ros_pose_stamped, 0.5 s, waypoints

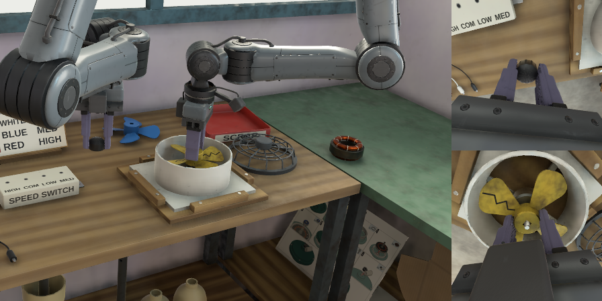R 200 -37 89, 0 0 -100, 71 -71 0, 39. L 199 198 153, 0 0 -100, -41 -91 0, 30. Base. Camera -850 676 696, 72 -55 -43, -56 -82 11
right_pose: {position: {x: 0.1999, y: -0.0370, z: 0.0891}, orientation: {x: 0.924, y: 0.383, z: 0.000, w: 0.000}}
right_gripper: {position: 0.0387}
left_pose: {position: {x: 0.1991, y: 0.1979, z: 0.1525}, orientation: {x: 0.978, y: -0.207, z: 0.000, w: 0.000}}
left_gripper: {position: 0.0300}
base: {forward: 0.0000, left: 0.0000, turn_left: 0.000}

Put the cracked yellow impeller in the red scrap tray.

right_pose: {position: {x: 0.2119, y: -0.0488, z: 0.1464}, orientation: {x: 0.929, y: 0.369, z: 0.001, w: -0.001}}
right_gripper: {position: 0.0287}
left_pose: {position: {x: 0.1988, y: 0.1981, z: 0.1526}, orientation: {x: 0.978, y: -0.207, z: 0.000, w: 0.000}}
left_gripper: {position: 0.0007}
base: {forward: 0.0001, left: -0.0001, turn_left: 0.000}
